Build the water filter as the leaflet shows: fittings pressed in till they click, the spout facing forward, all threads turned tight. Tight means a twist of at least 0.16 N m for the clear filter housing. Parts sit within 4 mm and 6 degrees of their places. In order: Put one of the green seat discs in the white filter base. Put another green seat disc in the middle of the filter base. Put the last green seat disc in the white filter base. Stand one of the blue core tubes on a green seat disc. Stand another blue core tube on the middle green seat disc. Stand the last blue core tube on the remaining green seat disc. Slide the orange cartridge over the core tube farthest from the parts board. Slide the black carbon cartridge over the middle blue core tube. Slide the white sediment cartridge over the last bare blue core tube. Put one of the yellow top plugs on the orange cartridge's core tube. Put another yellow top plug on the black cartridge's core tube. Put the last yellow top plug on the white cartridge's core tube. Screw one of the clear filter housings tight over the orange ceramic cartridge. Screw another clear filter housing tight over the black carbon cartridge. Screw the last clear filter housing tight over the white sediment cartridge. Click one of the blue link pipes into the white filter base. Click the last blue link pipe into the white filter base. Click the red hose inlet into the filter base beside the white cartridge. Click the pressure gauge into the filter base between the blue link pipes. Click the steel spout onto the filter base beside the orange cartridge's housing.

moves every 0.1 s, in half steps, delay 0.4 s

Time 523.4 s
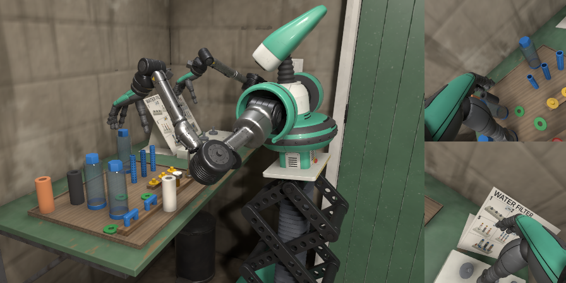C518 R469566627500600499413500549096t515488623i521606624m504606625r487607622l472604602e551552664 L436568510501600500587499451096t515512623i521394624m504394625r487393622l472396602e500575452

hold
R500496500 L500496500
R501486498e507478500 L503486499e499492502
R503472499e512458500 L503474499e501480503
R503458499502500501500e515444497 L503460499e504466500
R503452499e515440495 L503454499e505454499
R503446499e514434492 L501444498e504446498
R503444499e513434494 L501442498e505442496
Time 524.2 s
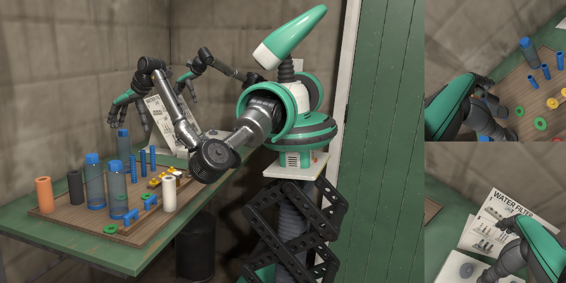C518 R469563626500600499413500549096t515488623i521606624m504606625r487607622l472604602e552548664 L436565510501600500587499451096t515512623i521394624m504394625r487393622l472396602e500572452

R500448500e511440493 L500446500e505444496
R497452501e510444494 L499454502e506448497
R500456500e510446494 L499456502e506452497
R500454500e510446494 L500452500e506450497
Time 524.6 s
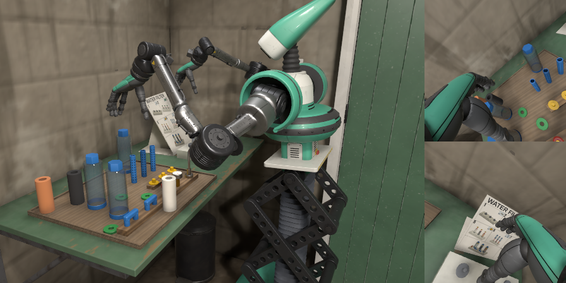C518 R470552626500600500413500549096t515488623i521606624m504606625r487607622l472604602e554534662 L437554510501600500587499451096t515512623i521394624m504394625r487393622l472396602e501561452

R500454500e509446496 L500452500e506450497
R500454500e509446496 L500454500e505452499
R500454500e507446495 L500454500e504452498
R499458502e506452497 L500458500e504456498
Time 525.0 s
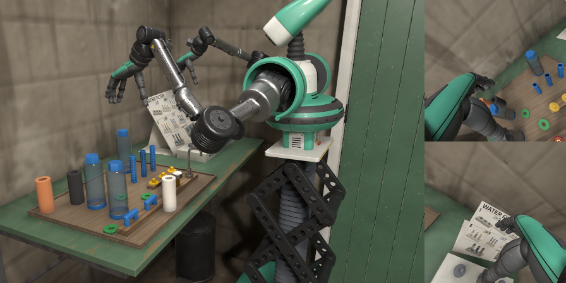C518 R470542626500600500413500549096t515488623i521606624m504606625r487607622l472604602e556523661 L437544510501600500587499451096t515512623i521394624m504394625r487393622l472396602e502550451

R499464502e506458497 L499464502e503462499
R500464500e505458499 L499464502e503462499
R500464500e505458499 L499462502e503462499
R500462500e504456498 L500460500e502462501
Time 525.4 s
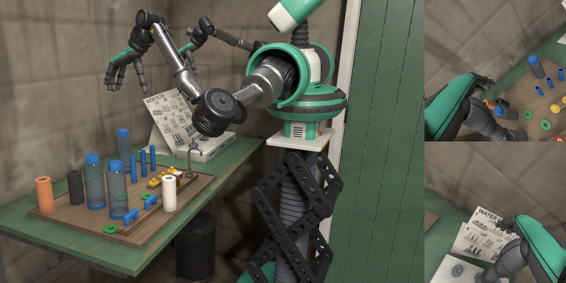C518 R470532626500600500413500549096t515488623i521606624m504606625r487607622l472604602e558511659 L437535510501600500587499451096t515512623i521394624m504394625r487393622l472396602e502539451

R500460500e504454498 L500460500e502462501
R500460500e504454498 L500462500e502460501
R500464500e504456500 L500464500e502464501
R499472502e504460500 L498470499e502472504
